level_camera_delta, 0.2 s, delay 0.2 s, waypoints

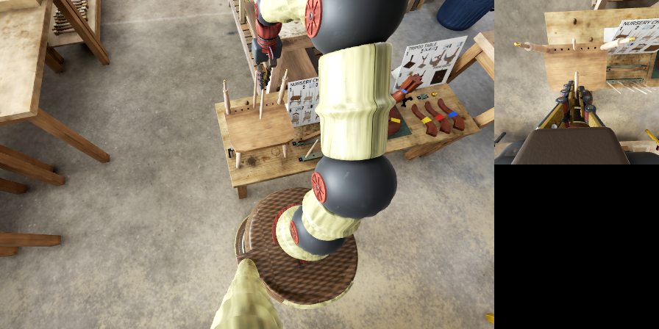R 67 673 613, 1 100 -1, 97 -1 23, 7. Base. Camera 1236, 0 93 36, 100 0 0

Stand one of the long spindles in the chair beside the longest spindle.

R444509578500500501501 B500500500
